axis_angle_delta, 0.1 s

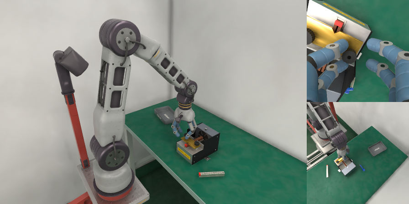R 691 -12 105, 0 0 -100, -47 88 0, 27, tips 18 -21 146, 18 21 147, -18 21 147, -18 -24 147. Base. Camera 118 -625 715, 48 74 -46, 83 -56 -3

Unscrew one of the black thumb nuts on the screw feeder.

position: 0.1 -1.6 0.0; rotation: 0.96 0.25 0.15 0.2; index: 0.0 0.0 0.0; middle: 0.0 0.0 0.0; ring: 0.0 0.7 -0.1
